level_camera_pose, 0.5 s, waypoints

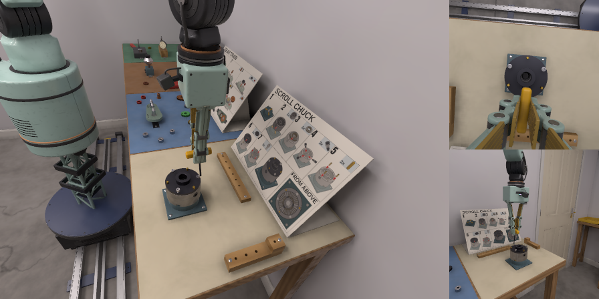R -34 372 447, 0 100 0, -31 0 95, 14. Base. Camera 1419, 6 62 78, 100 -9 0
R491593362500600500469500595014 B500500500

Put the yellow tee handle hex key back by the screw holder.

R491593362500600500525500597011
